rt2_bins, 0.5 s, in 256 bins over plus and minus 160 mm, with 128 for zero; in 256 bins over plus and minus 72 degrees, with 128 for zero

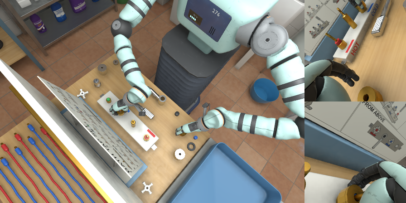R 521 -24 57, -1 0 -100, 82 -58 -1, 30, tips 11 16 104, 20 58 105, 6 61 106. L 354 257 43, 0 0 -100, -89 45 0, 57, tips 12 -5 104, 20 -74 106, 6 -74 105. Base. Camera 653 234 881, -32 -21 -92, -71 70 9

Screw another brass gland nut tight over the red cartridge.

0 128 128 128 128 128 117 209 130 133 125 128 125 126 127 125 126 128 128 128 128 128 128 76 128 128 128 128 128 128 128 128 128 128 128 128
